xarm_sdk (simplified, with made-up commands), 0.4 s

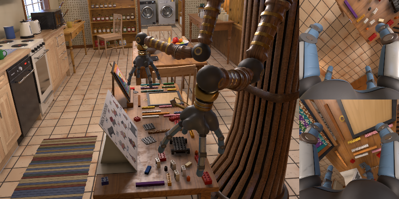R 461 -511 955, 0 0 -100, 0 100 0, 195, tips 0 -110 179, 109 0 179, 0 109 179, -109 0 179. L 683 458 1029, 10 -18 -98, -30 -94 14, 195, tips 0 110 179, 110 0 179, 0 -110 179, -110 0 179. Base. Camera 1150 1199 1598, -36 -85 -39, -91 41 -4
right.set_servo_cartesian([460.8, -511.5, 954.9, -180.0, -0.1, -180.0])
right.set_gripper_position(850)
right.move_thumb(0.0, -109.6, 178.9)
right.move_index(109.4, 0.0, 179.0)
right.move_middle(0.0, 109.4, 179.0)
right.move_ring(-109.4, 0.0, 179.0)
left.set_servo_cartesian([683.3, 457.6, 1028.6, 171.7, -8.5, -16.3])
left.set_gripper_position(850)
left.move_thumb(0.0, 109.8, 178.8)
left.move_index(109.8, 0.0, 178.8)
left.move_middle(0.0, -109.8, 178.8)
left.move_ring(-109.9, 0.0, 178.8)
base.move(0.0, 0.0, 0.0)

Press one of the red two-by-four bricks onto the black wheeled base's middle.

right.set_servo_cartesian([460.7, -511.5, 954.8, -180.0, -0.2, -180.0])
left.set_servo_cartesian([716.3, 418.5, 1045.5, 178.0, -10.8, -29.7])
base.move(-0.1, -0.1, 0.0)
